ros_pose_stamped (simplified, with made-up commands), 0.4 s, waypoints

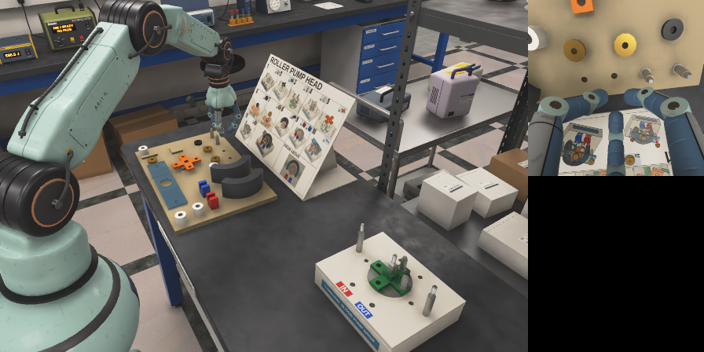R 588 228 89, 0 0 -100, 83 56 0, 22, tips 0 -19 146, 16 9 147, -16 9 146. Base. Camera -112 -650 691, 58 58 -58, 70 -72 -3
pose: {position: {x: 0.5879, y: 0.2282, z: 0.0886}, orientation: {x: 0.467, y: 0.884, z: -0.002, w: 0.000}}
gripper: {position: 0.0217}
thumb: {thumb_x: 0.0000, thumb_y: -0.0188, thumb_z: 0.1464}
index: {index_x: 0.0163, index_y: 0.0094, index_z: 0.1466}
middle: {middle_x: -0.0164, middle_y: 0.0095, middle_z: 0.1464}
base: {forward: 0.0000, left: 0.0000, turn_left: 0.000}

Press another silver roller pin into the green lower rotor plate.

pose: {position: {x: 0.5967, y: 0.2749, z: 0.0703}, orientation: {x: 0.432, y: 0.902, z: -0.002, w: 0.000}}
gripper: {position: 0.0219}
thumb: {thumb_x: 0.0000, thumb_y: -0.0185, thumb_z: 0.1467}
index: {index_x: 0.0164, index_y: 0.0095, index_z: 0.1466}
middle: {middle_x: -0.0159, middle_y: 0.0090, middle_z: 0.1466}
base: {forward: -0.0007, left: -0.0002, turn_left: 0.000}
